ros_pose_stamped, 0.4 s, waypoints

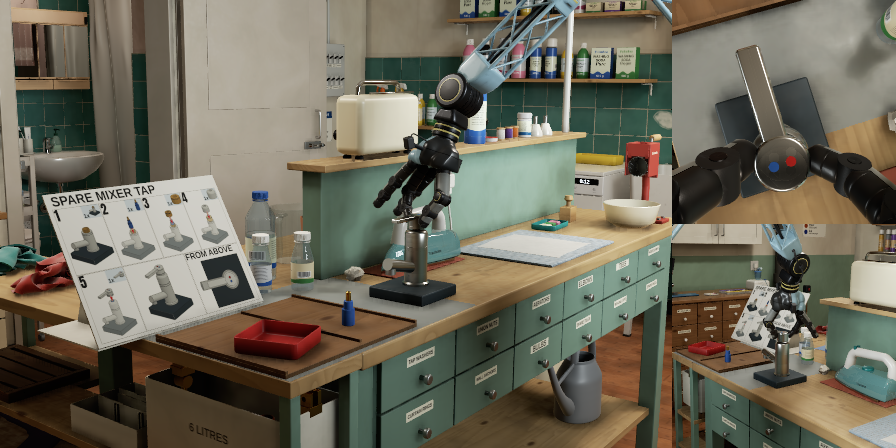R 734 246 179, 13 35 -93, 96 -28 3, 31, tips 0 -30 175, 30 110 169, 0 25 177, -30 110 169. Camera -390 1740 482, 66 -73 -17, -74 -67 0
pose: {position: {x: 0.7339, y: 0.2462, z: 0.1793}, orientation: {x: -0.784, y: -0.591, z: -0.163, w: 0.103}}
gripper: {position: 0.0314}
thumb: {thumb_x: 0.0000, thumb_y: -0.0300, thumb_z: 0.1749}
index: {index_x: 0.0303, index_y: 0.1102, index_z: 0.1685}
middle: {middle_x: 0.0000, middle_y: 0.0247, middle_z: 0.1770}
ring: {ring_x: -0.0303, ring_y: 0.1101, ring_z: 0.1686}

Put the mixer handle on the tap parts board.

pose: {position: {x: 0.7339, y: 0.2454, z: 0.1847}, orientation: {x: -0.784, y: -0.590, z: -0.163, w: 0.103}}
gripper: {position: 0.0164}
thumb: {thumb_x: 0.0000, thumb_y: -0.0046, thumb_z: 0.1651}
index: {index_x: 0.0303, index_y: 0.1015, index_z: 0.1738}
middle: {middle_x: 0.0000, middle_y: -0.0128, middle_z: 0.1591}
ring: {ring_x: -0.0303, ring_y: 0.1028, ring_z: 0.1727}
